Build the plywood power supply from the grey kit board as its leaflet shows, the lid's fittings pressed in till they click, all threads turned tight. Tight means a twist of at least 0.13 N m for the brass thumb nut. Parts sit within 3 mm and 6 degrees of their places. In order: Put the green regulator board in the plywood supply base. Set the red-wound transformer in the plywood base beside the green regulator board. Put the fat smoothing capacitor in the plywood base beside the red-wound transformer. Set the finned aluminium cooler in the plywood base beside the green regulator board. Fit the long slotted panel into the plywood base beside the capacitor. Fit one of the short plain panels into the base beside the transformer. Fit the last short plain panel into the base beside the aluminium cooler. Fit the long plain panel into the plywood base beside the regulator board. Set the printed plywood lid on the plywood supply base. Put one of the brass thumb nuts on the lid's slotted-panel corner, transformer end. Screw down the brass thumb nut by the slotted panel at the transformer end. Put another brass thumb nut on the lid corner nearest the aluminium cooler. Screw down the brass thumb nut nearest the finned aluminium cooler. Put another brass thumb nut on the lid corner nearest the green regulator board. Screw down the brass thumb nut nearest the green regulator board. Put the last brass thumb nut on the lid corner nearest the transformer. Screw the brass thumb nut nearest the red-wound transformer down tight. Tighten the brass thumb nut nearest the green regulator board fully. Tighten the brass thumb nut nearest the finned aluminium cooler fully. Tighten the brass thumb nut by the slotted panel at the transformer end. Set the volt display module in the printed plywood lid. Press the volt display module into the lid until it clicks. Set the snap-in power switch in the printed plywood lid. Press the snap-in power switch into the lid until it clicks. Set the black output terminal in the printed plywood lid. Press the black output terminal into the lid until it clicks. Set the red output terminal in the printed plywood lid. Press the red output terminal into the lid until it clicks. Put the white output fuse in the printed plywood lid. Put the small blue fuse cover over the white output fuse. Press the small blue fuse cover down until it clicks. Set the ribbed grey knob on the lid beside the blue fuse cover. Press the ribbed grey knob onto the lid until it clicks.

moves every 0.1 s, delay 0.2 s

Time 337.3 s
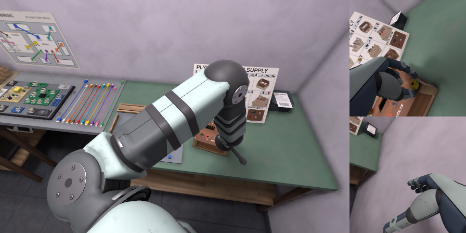C552 R631554207500600500568500573081t513490603i518589604m503590605r489590602e559502209 L560667340501600503438503422004t501473604i525448606m506463561r492465555e522554312 E543552

Lt509500500i493501500
Lt504493499i497508499
Lt502487497i501514497
Lt498487497i502514497
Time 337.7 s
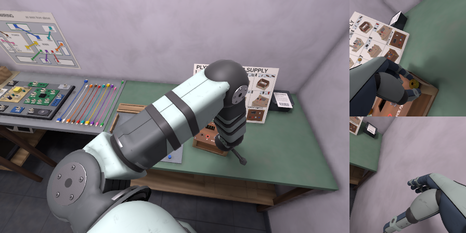C552 R631554207500600500568500573081t513490603i518589604m503590605r489590602e559502209 L560667340501600503438503422011t513477604i513444606m506463561r492465555e522554312 E543552

hold
hold
Lt498489497i502512496
Lt498488497i503512496
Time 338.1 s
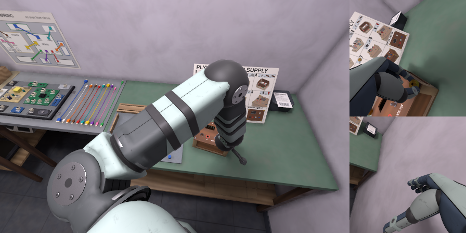C552 R631554207500600500568500573081t513490603i518589604m503590605r489590602e559502209 L560667340501600503438503422005t512473604i514448606m506463561r492465555e522554312 E543552

Lt498487497i503513496
Li503513496
Lt501486497i502513496
Li501513496
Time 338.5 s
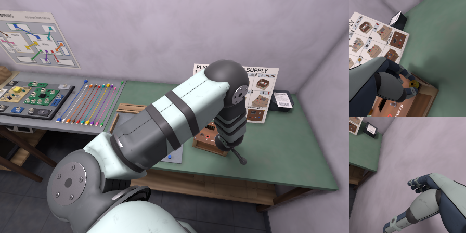C552 R631554207500600500568500573081t513490603i518589604m503590605r489590602e559502209 L560667340501600503438503422003t507471604i517449606m506463561r492465555e522554312 E543552

Lt497498500i503502500
Lt496501500i503499500
Lt495503500i504497500
L499500500t497504500i502497500
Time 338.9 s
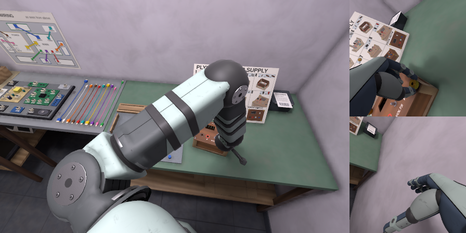C552 R631554207500600500568500573081t513490603i518589604m503590605r489590602e559502209 L560667340501600503438503422000t503469604i523451606m506463561r492465555e522554312 E543552

Lt502506500i497495500
Lt509507500i491494500
Lt513506500i488495500
Lt511502500i491498500
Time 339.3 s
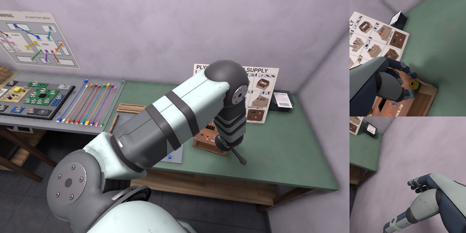C552 R631554207500600500568500573081t513490603i518589604m503590605r489590602e559502209 L560667340501600503438503422006t501474604i523447606m506463561r492465555e522554312 E543552

Lt506496499i495505499
Lt503489498i500512498
Lt501486497i502514497
Lt498489498i502512497
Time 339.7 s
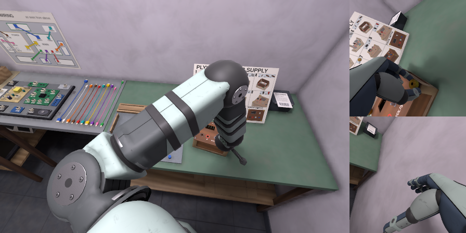C552 R631554207500600500568500573081t513490603i518589604m503590605r489590602e559502209 L560667340501600503438503422008t513475604i513446606m506463561r492465555e522554312 E543552

hold
Lt497489497i502512496
Li503512496
Lt497488497i504513496
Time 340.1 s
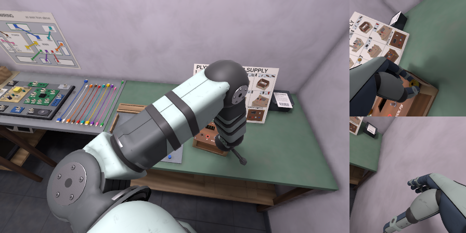C552 R631554207500600500568500573081t513490603i518589604m503590605r489590602e559502209 L560667340501600503438503422004t512472604i513448606m506463561r492465555e522554312 E543552

Lt498487497i504513496
Lt499486497
Li501513496
hold
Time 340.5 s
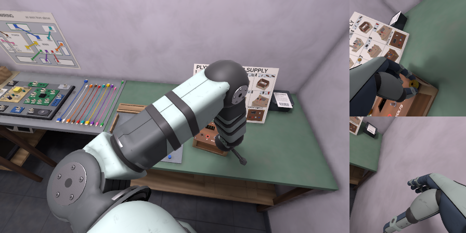C552 R631554207500600500568500573081t513490603i518589604m503590605r489590602e559502209 L560667340501600503438503422002t507471604i519450606m506463561r492465555e522554312 E543552

Lt496499500i503501500
Lt494502500i504498500
Lt495503500i504497500
Lt500505500i500495500
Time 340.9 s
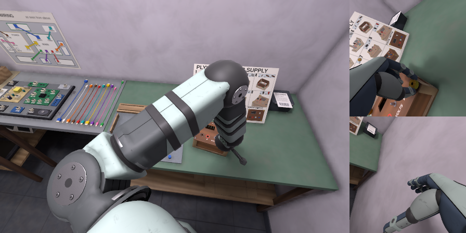C552 R631554207500600500568500573081t513490603i518589604m503590605r489590602e559502209 L560667340501600503438503422000t503469604i523452606m506463561r492465555e522554312 E543552

Lt507507500i494493500
Lt512507500i488494500
Lt513505500i489496500
Lt508499500i493502500
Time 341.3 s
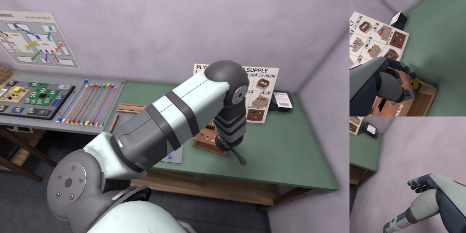C552 R631554207500600500568500573081t513490603i518589604m503590605r489590602e559502209 L560667340501600503438503422008t504475604i522445606m506463561r492465555e522554312 E543552

Lt504491498i499509498
Lt501486497i501514497
Lt498487497i502513497
hold
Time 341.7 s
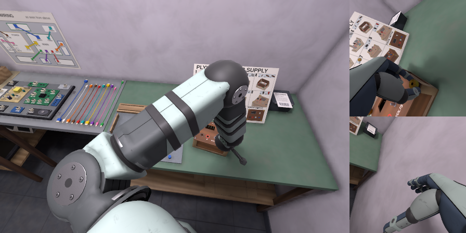C552 R631554207500600500568500573081t513490603i518589604m503590605r489590602e559502209 L560667340501600503438503422006t514474604i513447606m506463561r492465555e522554312 E543552

Lt498489497
Lt498489497i503512496
Lt498488497
Lt498487497i504513496
hold
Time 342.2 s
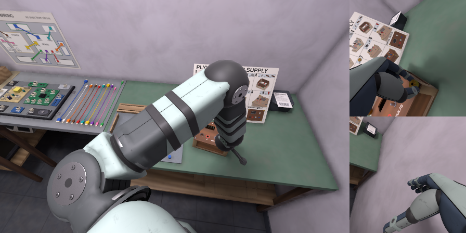C552 R631554207500600500568500573081t513490603i518589604m503590605r489590602e559502209 L560667340501600503438503422004t512472604i514448606m506463561r492465555e522554312 E543552

Lt500486497i502513496
Lt501486497i500513496
Lt496498500i503502500
Lt495500500i504499500
